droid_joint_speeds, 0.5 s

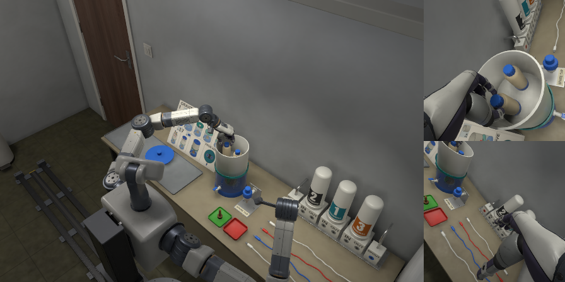R joints 56 78 -8 111 -83 101 -173, 420 -400 404, 0 0 -100, 92 39 0, 96, tips 15 -12 123, 21 106 124, 4 106 125, -13 107 122, -28 104 102. L joints 101 35 -89 78 97 -62 1, 664 123 300, 0 0 -100, -74 67 0, 18, tips 17 -24 124, 16 -70 125, 7 -45 63, -10 -43 56, -22 -42 51. Torso joints 664. Base. Camera -320 -764 1519, 52 53 -67, 71 -71 -1

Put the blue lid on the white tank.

[0.03, -0.01, -0.01, 0.01, -0.01, 0.02, 0.01, 0.00, 0.000, 0.000, 0.000, 0.000, 0.000, 0.000, 0.000, 0.000, 0.000, 0.000, 0.000, 0.000, 0.000, 0.000, 0.000, 0.19, 0.17, 0.12, -0.07, 0.23, -0.31, -0.27, 0.73, -0.002, 0.012, 0.000, -0.002, -0.009, 0.001, -0.002, 0.004, 0.018, 0.001, 0.005, 0.016, 0.001, 0.004, 0.013, 0.000, 0.000, 0.000, 0.000]
